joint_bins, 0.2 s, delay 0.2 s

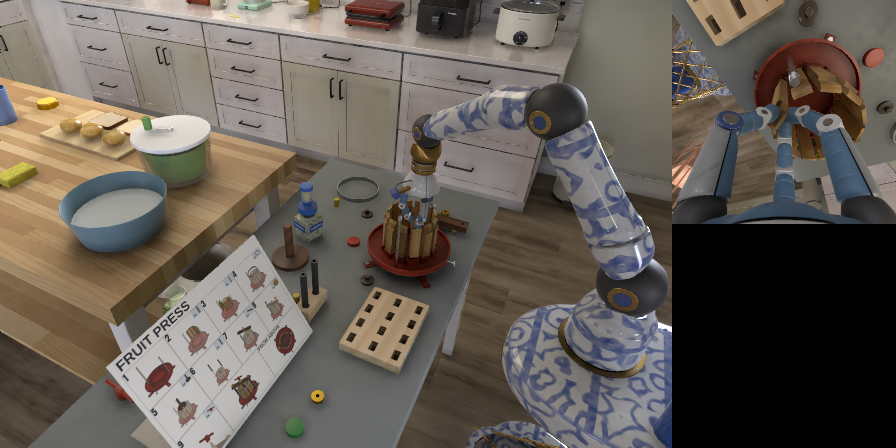R joints 13 33 -13 92 11 57 25, 520 -178 958, 0 4 -100, 58 -81 -3, 3, tips 0 -14 146, 6 4 145, -5 4 146. Torso joints 534. Base. Camera 234 786 1703, 38 -70 -61, -88 -47 -1

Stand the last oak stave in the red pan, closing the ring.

128 129 128 129 128 125 129 0 128 128 128 128 128 128 128 128 128 128 128 128 128
